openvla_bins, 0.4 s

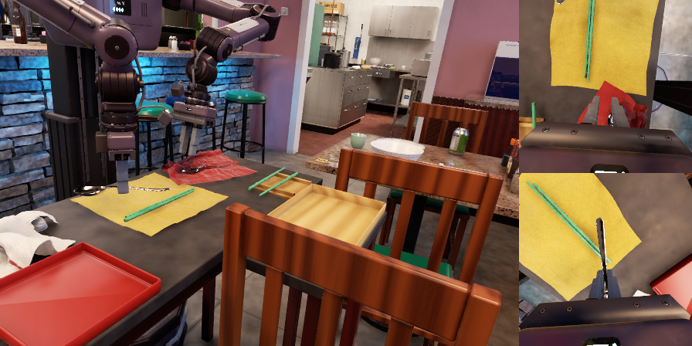R -281 27 774, -7 94 33, 36 33 -87, 6. L -190 -61 1000, -19 97 12, -86 -23 46, 21. Base. Camera 379, 8 -94 -33

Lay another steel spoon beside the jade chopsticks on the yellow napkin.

144 124 150 132 80 111 10 128 114 161 114 126 134 49 128 128 128
